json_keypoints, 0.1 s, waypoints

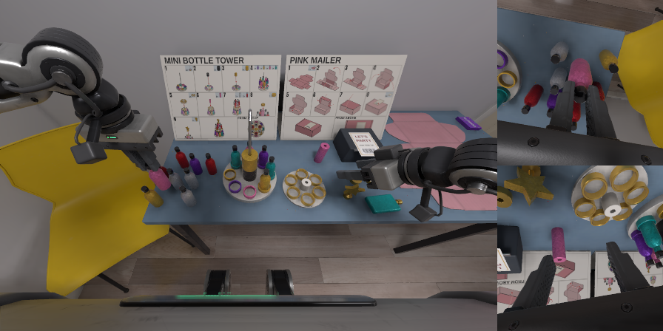R 365 -267 144, 55 28 -79, -45 89 0, 61. L 342 224 193, 0 0 -100, 6 100 0, 15. Base. Head 0 53. Camera 114 0 489, 61 0 -80, 0 -100 0
{"right": {"points": [299.1, -300.5, 238.6, 383.3, -303.3, 144.1, 346.8, -231.2, 143.9]}, "left": {"points": [341.8, 224.0, 313.4, 343.2, 241.1, 193.3, 341.2, 206.5, 193.4]}, "base": [0.0, 0.0, 0.000], "head": [-0.002, 0.919]}

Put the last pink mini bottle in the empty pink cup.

{"right": {"points": [299.3, -300.5, 238.8, 383.6, -303.2, 144.4, 346.8, -231.3, 144.0]}, "left": {"points": [349.2, 140.0, 316.1, 350.6, 154.3, 196.1, 349.1, 124.8, 196.2]}, "head": [0.001, 0.913]}
